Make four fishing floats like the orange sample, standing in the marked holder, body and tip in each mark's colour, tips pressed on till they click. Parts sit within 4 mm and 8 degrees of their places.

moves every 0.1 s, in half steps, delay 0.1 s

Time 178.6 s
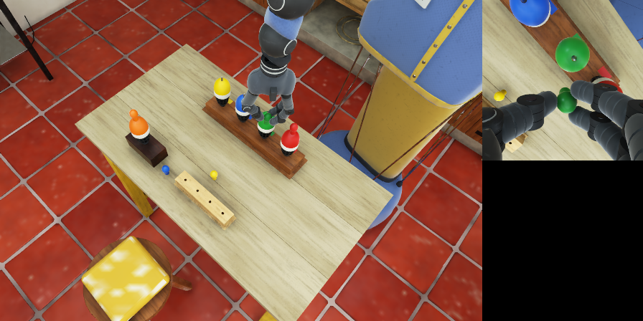C562 R522693389500600499600500504012t500483677i515517678m485518678e474568478

R507502531
R504506516
hold
hold
hold
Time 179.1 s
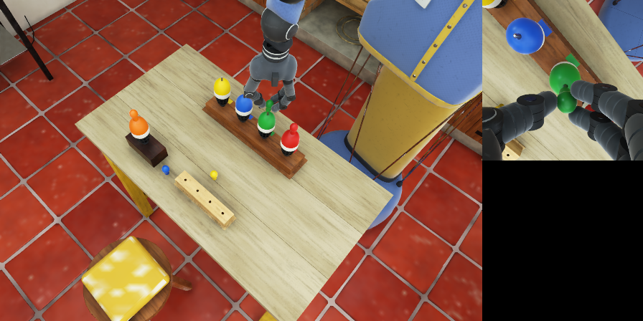C562 R523693397500600500600500504012t500483677i515517678m485518678e474568484

R502498502500500498500
R500502502497500494500
R500504502497500494500
R502506502
R504506499
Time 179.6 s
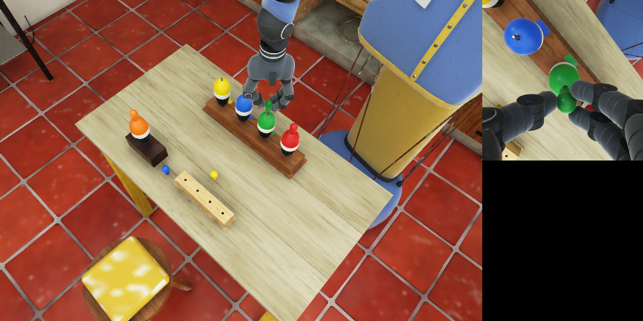C562 R523694398503600499600497504012t500483677i515517678m485518678e473570487

R506506497
R504506497
R502506500
R502504502
hold
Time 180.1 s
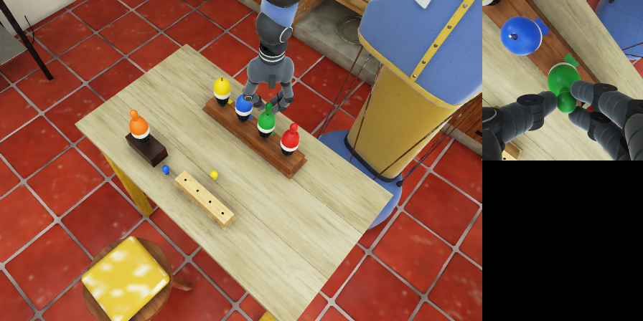C562 R523696397504600499600496504012t500483677i515517678m485518678e472571487

R504498499
hold
hold
R504502499t500510497i500492497m500492497
R502508500t500515494i500488495m500487495
R502510502t500516493i500487495m500486495
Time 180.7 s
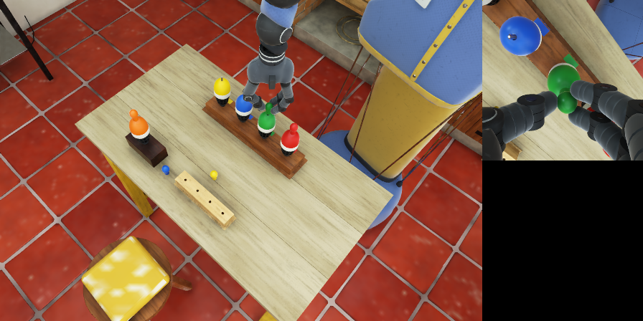C562 R523697397504600499600496504011t500484676i515517678m485517678e472572487

R504510501t500516493i500487495
R504512501
hold
R502504500
R502496500
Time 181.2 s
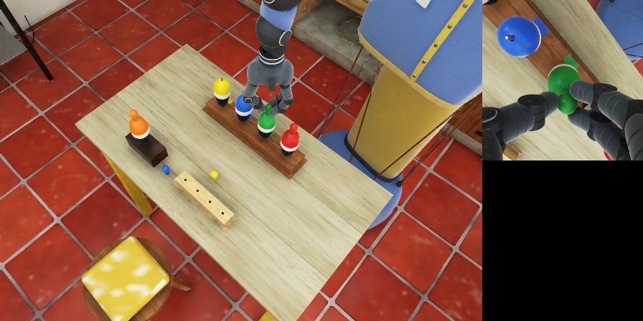C562 R523699398504600499600496504009t500485676i515517677m485517678e472573486

R504490501
R504488501
R504490499
hold
hold
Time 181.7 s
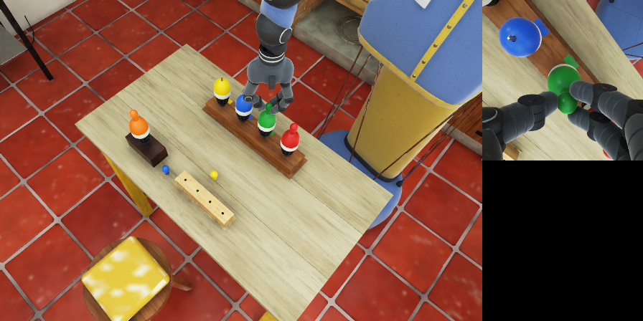C562 R523697398504600499600496504010t500484676i515517677m485517678e472573487

hold
R502500500
R502504500t500512495i500490496m500490496
Rt500504499i500497499m500496499
R504500499t500499500i500501500m500501500
Rt500498500i500502500m500502500
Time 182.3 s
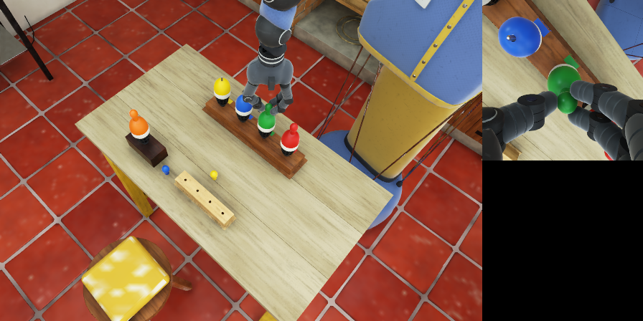C562 R523698398504600499600496504011t500483677i515517678m485517678e472573487

Rt500497500i500503500m500503500
Ri500503500m500503500
Rt500498500m500503500
Rt500497500i500501500m500501500
hold
hold
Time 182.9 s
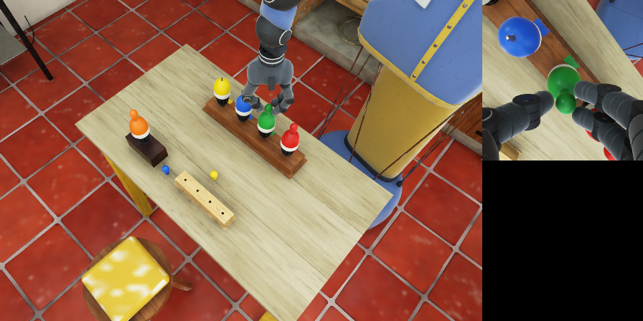C562 R523698398504600499600496504020t500478677i515521678m485521678e472573486

Rt500499500
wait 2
R502476500e506484511
R495456497500498500500t500498500i500502500m500502500e511472519
R476442488500486500500e512470524
R450442479500474502500i500502500e511474521
R427466471500468502500e505488509
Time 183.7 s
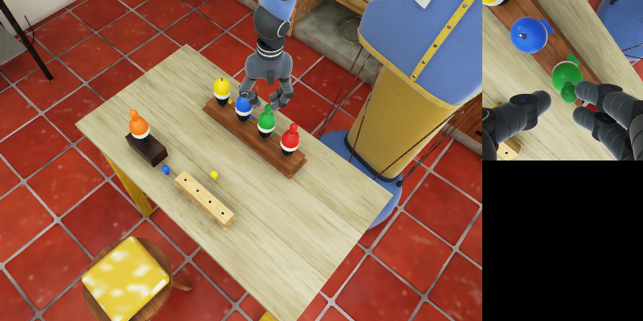C562 R520691397504600499600496509024t500476677i515522678m485523678e474568489

R414496465500466502500e499504496
R411518463500466502500e496514484
R413530463500468502500
R420538466501468504500
R422542467499466504500
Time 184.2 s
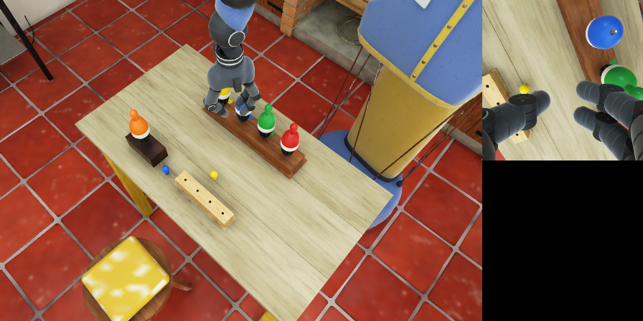C562 R497690387504600501592496540025t500475677i515523678m485523678e474568487

R422546467499466504500e492524471
R422550469499468504500e493524467
R424552467499468504500e493528465
R426554469499468504500e492532463
R428558468499466504500e494534458
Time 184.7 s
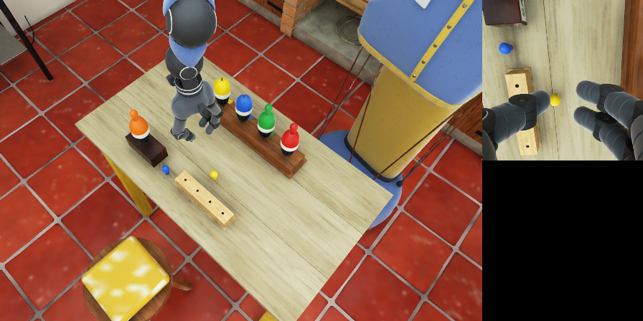C562 R474704379502600502575497566025t500475677i515523678m485523678e472574478

R431560470497466505500e492540461
R435560473496468503500e486564472
R442558477498472502500e486568472
R455556481499480504500
R467544483499488504500
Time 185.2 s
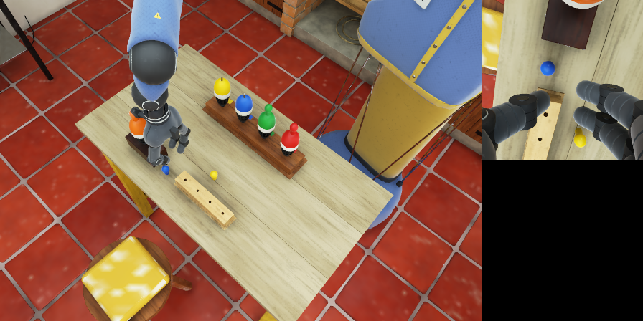C562 R455721372502600501551498586025t500475677i515523678m485523678e469587468

R482532491
R493520495
R500510498498500502500
R502502500
hold
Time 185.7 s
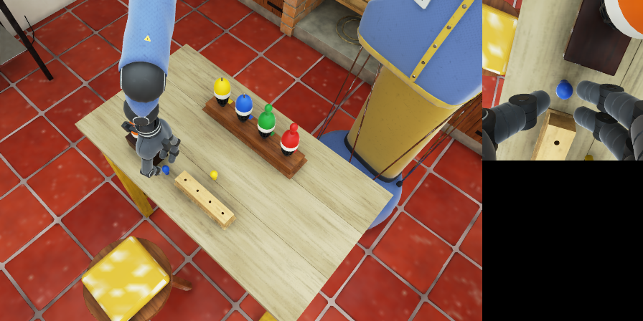C562 R449729369500600501546499589025t500475677i515523678m485523678e469592464

hold
R504512499
R504526499
R504530499
R502528500
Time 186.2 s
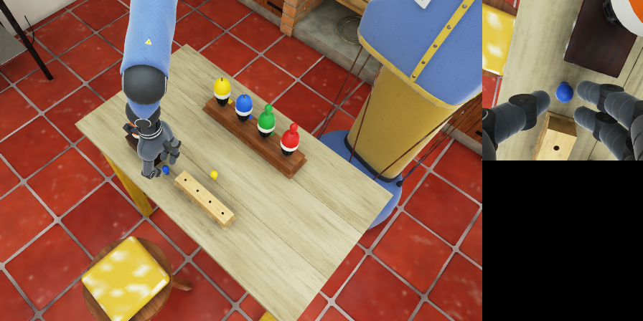C562 R449733369500600501546499589025t500475677i515523678m485523678e468594463

R502522500
R502510500
R504502499
hold
hold
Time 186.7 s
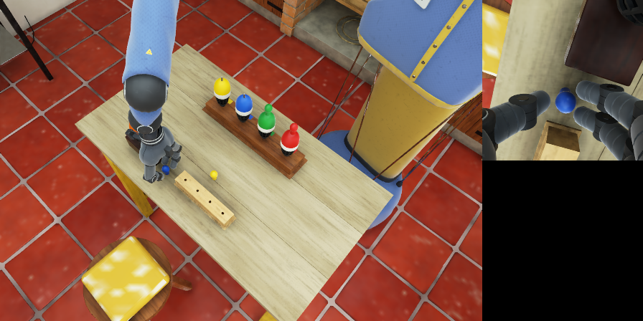C562 R449738369500600501546499589025t500475677i515523678m485523678e468598462

Rt500505500i500496500m500496500
Rt500506500m500495500
Rt500506500i500496500m500495500
Rt500506500i500495500m500495500
Rt500506500m500495500
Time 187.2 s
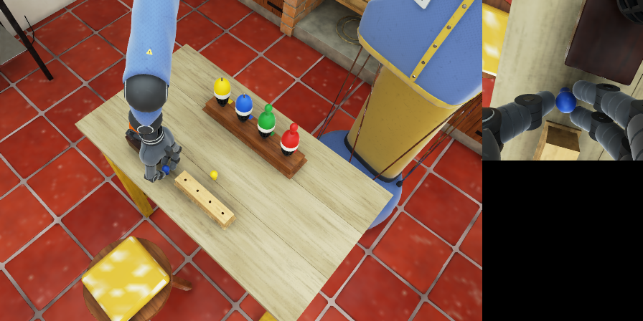C562 R449738369500600501546500589015t500481677i515519678m485519678e468598463

Rt500500499i500499500m500499500
Rt500504498i500498499m500497499
Rt500507497i500496498m500495498
R502494500
R502472500m500495498
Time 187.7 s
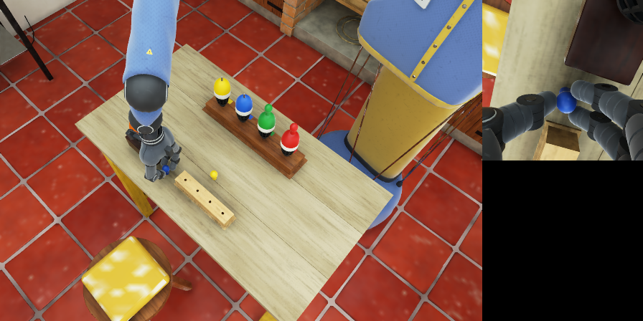C562 R449738369500600501546499589012t500483677i515518678m485518679e468598463

R504448501i500496499
R511424506500506500500e506456513
R522412513500514500500m500495498
R536416523500524500500
R548428533502532500500
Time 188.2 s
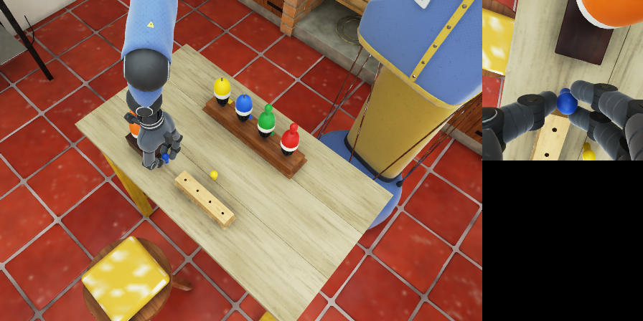C562 R452721371499600500553500585011t500484677i515517678m485517678e469588467

R555440540502534498500
R559446544502536498500
R564454547502536500500e501484548
R568456548502536500500e503482546
R570462548502536498500e501490548
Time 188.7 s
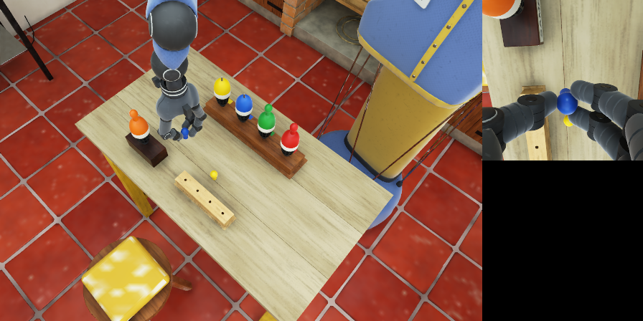C562 R468706383499600500578501563011t500484677i515517678m485517678e469581483

R570464548502534498500e501494548
R568468550502534498500e503492546
R569470552502536498500
R573472552502536498500e505490546
R573474552502536498500e514466538
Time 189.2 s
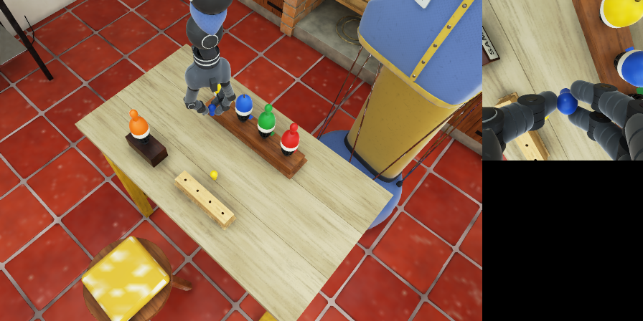C562 R486697397499600500594501533011t500484677i515517678m485517678e470577497

R570478550502534498500e515464534
R568482546502530498500e509484535
R559488542502524498500e505498532
R548492535502516498500
R534500523
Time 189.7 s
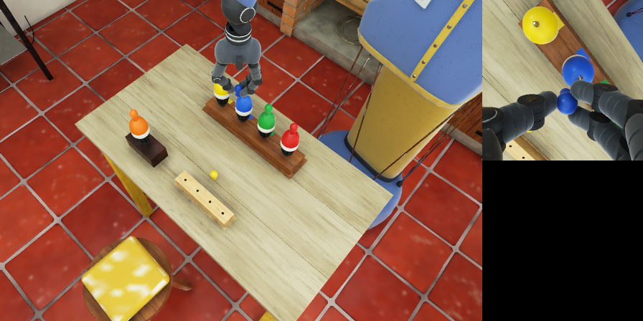C562 R503692410500600500600500506011t500484677i515517678m485517678e474571506

R522504513502502500500
hold
hold
R504498499500500498500
hold
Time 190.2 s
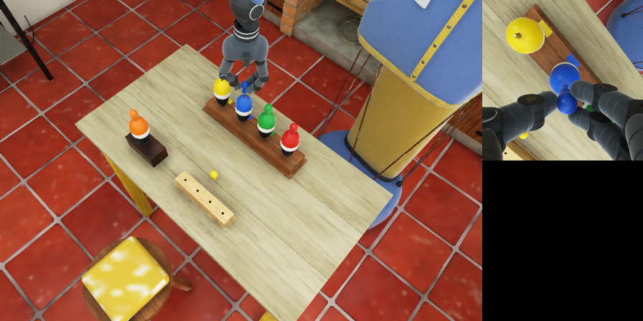C562 R507693412500600501600500504011t500484677i515517678m485517678e474571507

R502498502
R500500502497500496500
R500504502497500494500
R500506502
R502506500
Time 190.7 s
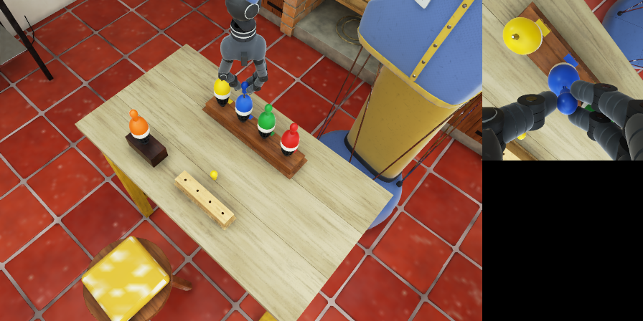C562 R506694413503600499600497504011t500484677i515517678m485517678e473573511

R504506499
R504506499
R504504499
R504504499
hold
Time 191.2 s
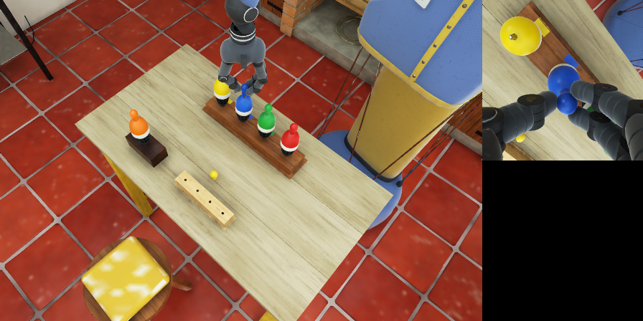C562 R506696413503600499600497504011t500484677i515517678m485517678e473575510

hold
hold
R504504499t500510496i500493497m500492497
R502508500t500515493i500488495m500487495
R502510500t500517493m500486495
R504512501t500516493i500488496
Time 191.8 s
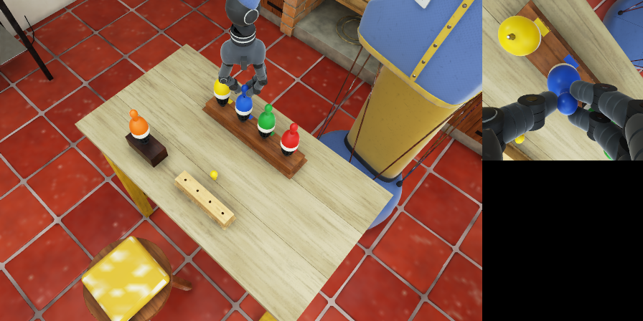C562 R506698413503600499600497504009t500485676i515517677m485517678e472576510

R504512501e498506502
R504510501
R502502500
R502494502
R502490502
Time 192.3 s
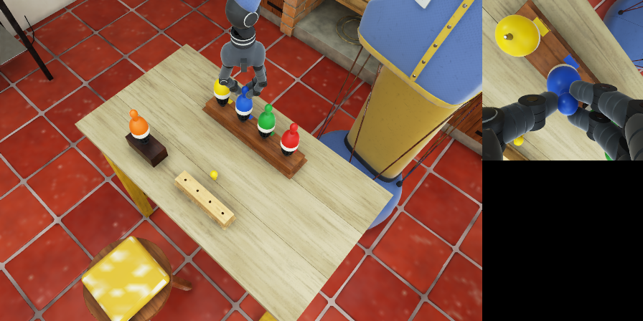C562 R507699413503600499600497504009t500485676i515516677m485516678e472576509

R504486499
hold
R504494499
hold
hold
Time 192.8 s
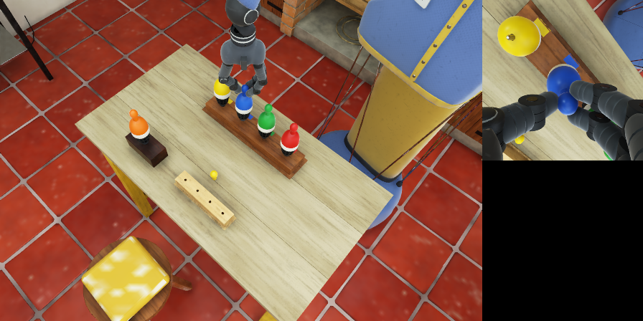C562 R507698413503600499600497504009t500485676i515516677m485516678e472575510

R504502499
R504506499t500512496i500491497m500489496
Rt500504499i500497499m500496499
Rt500499500i500501500m500501500
Rt500498500i500502500m500502500
Rt500497500i500503500m500503500
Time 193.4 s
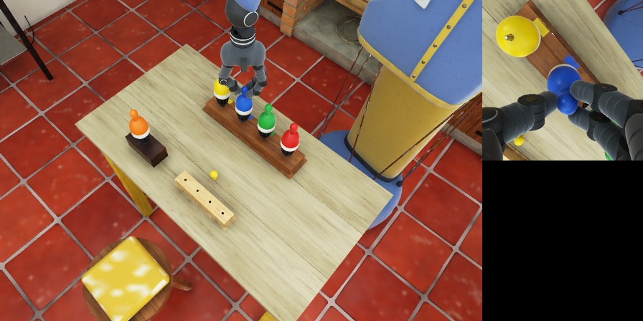C562 R507699413503600499600497504011t500484677i515517678m485517678e472576509

Ri500503500m500503500
Rt500498499
Rt500498500
Rt500497500
hold
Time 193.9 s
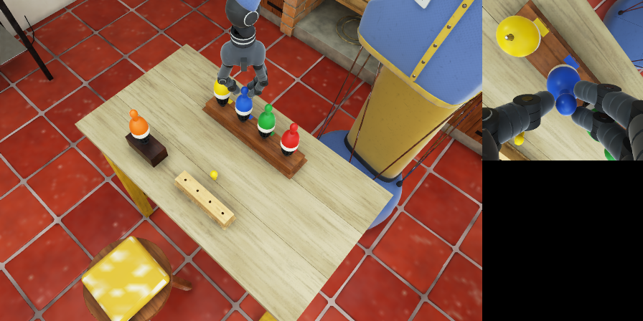C562 R507699413503600499600497504020t500479676i515521678m485521678e472576510

Rt500498500
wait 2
R502478500
R501456494t500498500i500502500m500503499
R492442473e511468492
R482442450t500498500i500502500m500502500
R473476431502500502500
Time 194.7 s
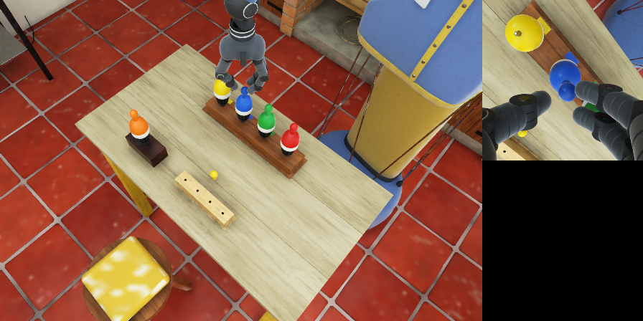C562 R505691410503600499600497504024t500476676i515522678m485523678e474571509

R468516420
R467544418500500502500e488520421
R468556424e488526423
R471560432
R474566433499500504500
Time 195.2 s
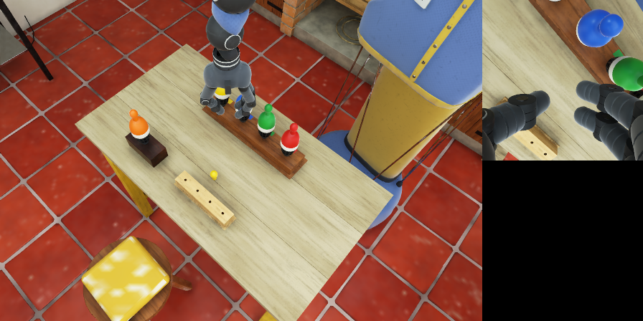C562 R496696390503600501600497504026t500475676i515523678m485524678e472572489

R474570435
R476572437
R477574443e495548438
R480572450499500504500e497544442
R486562460e497544454
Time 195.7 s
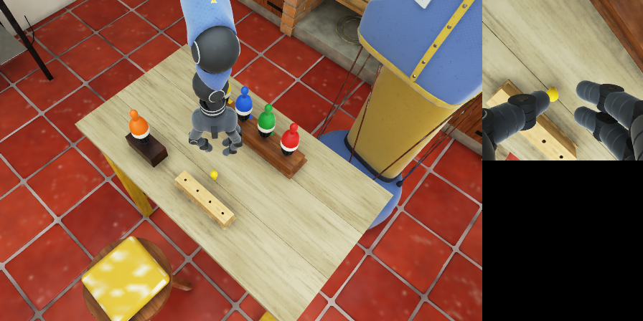C562 R488716373502600501600498504026t500475676i515523678m485524678e470584469

R490550471e497538468
R494536485
R499526494
R502512498
hold
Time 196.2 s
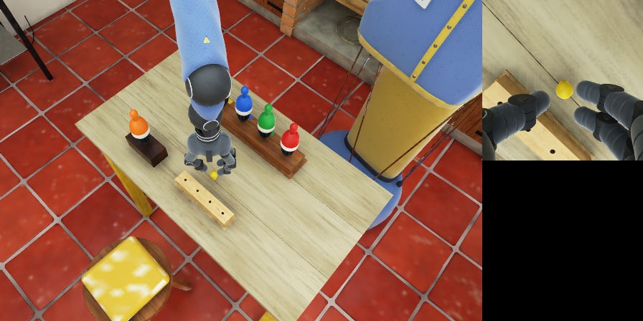C562 R485729366501600501600499504026t500475676i515523678m485524678e470592460

hold
R504510497
R502524498
R502530500
R504528499
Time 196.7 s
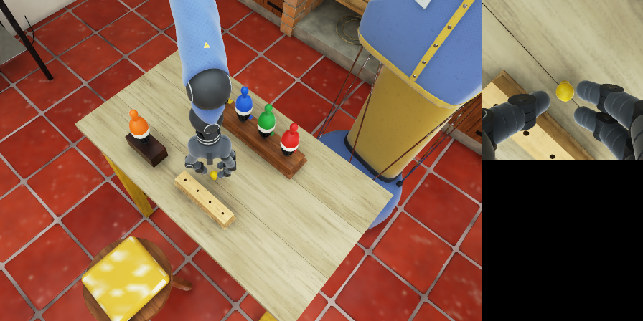C562 R485732365500600501600500504026t500475676i515523678m485524678e469594459

R504520499
R502512502
R502504502
hold
Rt500504500i500496500m500496500
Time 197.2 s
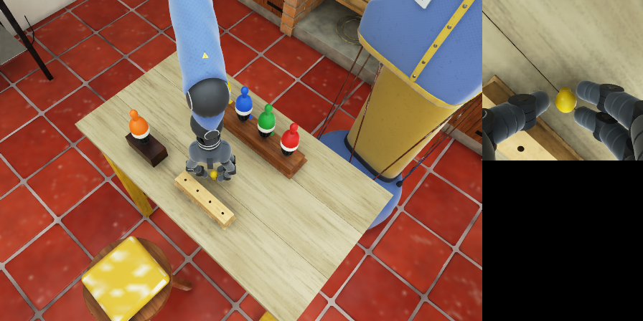C562 R485738366500600500600500504026t500475676i515523678m485524678e469598458

Rt500505500m500495500
Ri500496500m500495500
Rt500505500i500496500m500495500
Rt500505500i500496500m500495500
Rt500505500i500495500m500495500
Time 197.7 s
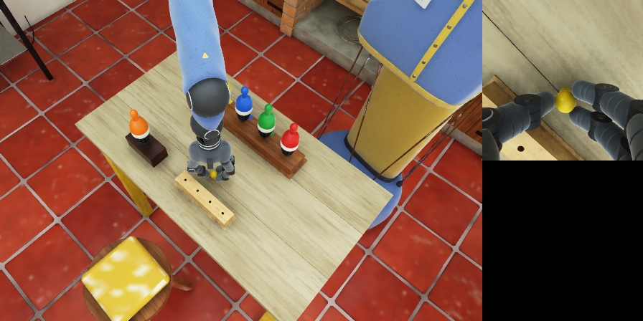C562 R485738366500600500600500504014t500481677i515518678m485518678e469598458

Rt500501500i500499500m500499500
Rt500504498i500498499m500497498
R502494500t500506497i500496498m500495498
R504476499m500495498
R505452505t500506498i500495499m500494499e504468512
R506430523m500494498
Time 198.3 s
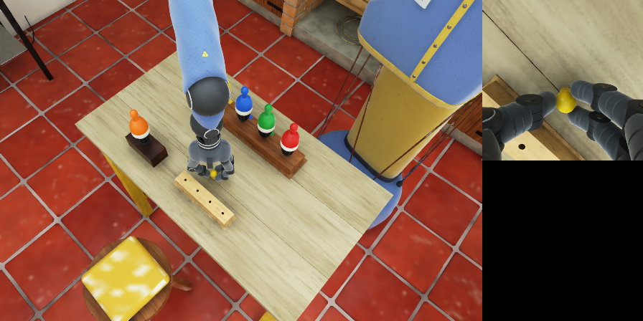C562 R485736366500600500600500504012t500482676i515517678m485517678e469597459

R506414542
R507416560m500495498
R507424574
R508434580e501464585
R509438584e505462586
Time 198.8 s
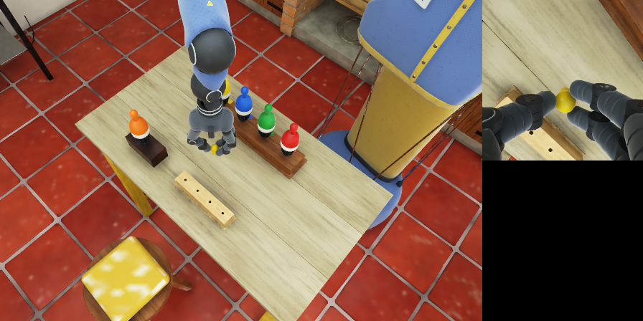C562 R486716378500600500600500504012t500482677i515516678m485516678e469584475

R511444587
R512448589
R510452592
R508456594e515486599
R508460592e517490599
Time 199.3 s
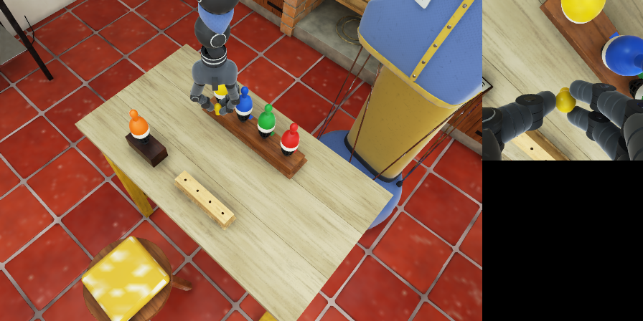C562 R488701402500600499600500504012t500482677i515516678m485516678e471576502

R511466585e518496592
R509474573
R507484560
R506494542
R504500524
